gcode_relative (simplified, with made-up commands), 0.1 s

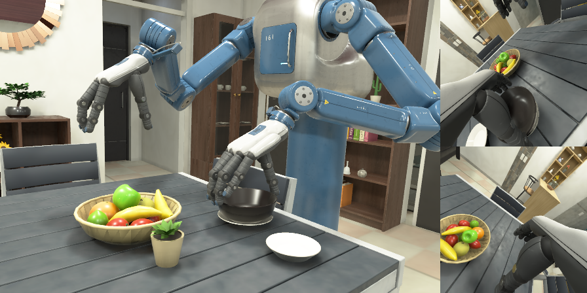R 831 54 968, 0 0 -100, 100 0 0, 136, tips 21 -15 175, 30 148 177, 6 149 178, -18 150 173, -40 147 146. L 605 317 810, -1 0 -100, -96 26 1, 136, tips 21 21 173, 30 -159 170, 5 -156 174, -18 -157 169, -39 -148 145. Camera 1182 919 1061, -62 -77 -16, -78 62 4

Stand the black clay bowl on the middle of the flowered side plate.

T2 G91 G1 X3.2 Y12.1 Z13.3 A0.0 B0.0 C0.7 S136.3
T2 M100 (thumb) -1.0 1.9 -1.5
T2 M100 (index) 0.4 -1.2 -1.0
T2 M100 (middle) 0.0 -3.8 -2.2
T2 M100 (ring) 0.0 -2.3 -1.5
T2 M100 (little) 0.1 -3.6 -2.3
